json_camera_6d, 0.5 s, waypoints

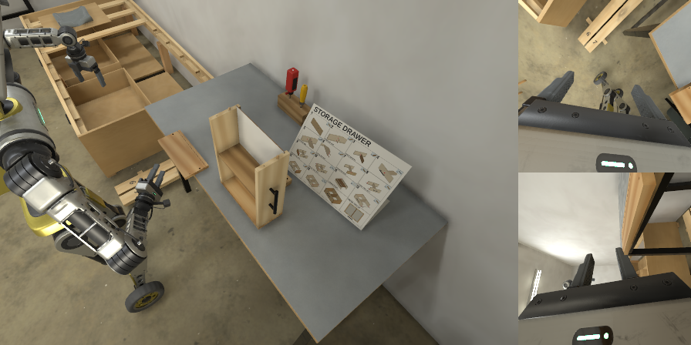R -406 -9 1172, 20 -83 52, 17 55 82, 40. L -755 -412 1304, 0 60 80, 95 24 -18, 105. Base. Camera 1001, 0 -60 -80
{"right": {"position": [-0.406, -0.009, 1.172], "rotation": [0.964, 0.078, -0.256, 0.172, 0.550, 0.817], "gripper": 0.040}, "left": {"position": [-0.755, -0.412, 1.304], "rotation": [0.301, -0.763, 0.572, 0.954, 0.242, -0.178], "gripper": 0.105}, "base": [0.000, 0.000, 0.000]}

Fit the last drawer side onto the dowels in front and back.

{"right": {"position": [-0.390, -0.020, 1.255], "rotation": [0.961, 0.219, -0.168, 0.002, 0.602, 0.799], "gripper": 0.040}, "left": {"position": [-0.755, -0.412, 1.304], "rotation": [0.300, -0.763, 0.572, 0.954, 0.242, -0.178], "gripper": 0.105}, "base": [0.000, 0.000, 0.000]}
